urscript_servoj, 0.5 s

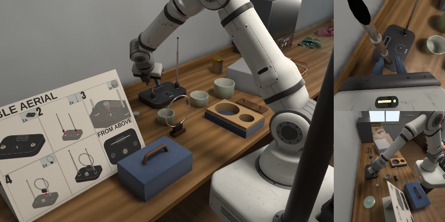R joints -18 35 99 -51 43 105, 669 68 107, 37 -44 -82, -76 -65 0, 33. Torso joints 536. Camera -292 651 652, 71 -48 -52, -56 -83 0
servoj([-0.3063, 0.6122, 1.7353, -0.8957, 0.7490, 1.8381])
rq_move(180)
set_torso([0.536])

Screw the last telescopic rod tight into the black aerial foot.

servoj([-0.3058, 0.6997, 1.7510, -0.9905, 0.6869, 1.9667])
